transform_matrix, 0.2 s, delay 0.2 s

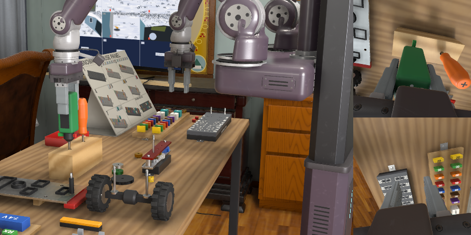R 395 -170 184, 1 0 -100, 98 19 1, 40. L 505 282 185, -1 1 -100, 19 -98 -1, 46. Base. Camera -332 1338 461, 43 -88 -22, -90 -44 2
right matrix: -0.186 0.983 0.007 0.395 0.983 0.186 0.004 -0.170 0.003 0.008 -1.000 0.184; gripper: 0.040
left matrix: 0.981 0.192 -0.009 0.505 0.192 -0.981 0.007 0.282 -0.007 -0.008 -1.000 0.185; gripper: 0.046
base: 0.000 0.000 0.000

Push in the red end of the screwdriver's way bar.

right matrix: -0.186 0.983 0.008 0.394 0.983 0.186 0.004 -0.170 0.003 0.008 -1.000 0.184
left matrix: 0.981 0.192 -0.003 0.505 0.192 -0.981 0.012 0.282 -0.001 -0.012 -1.000 0.186; gripper: 0.074
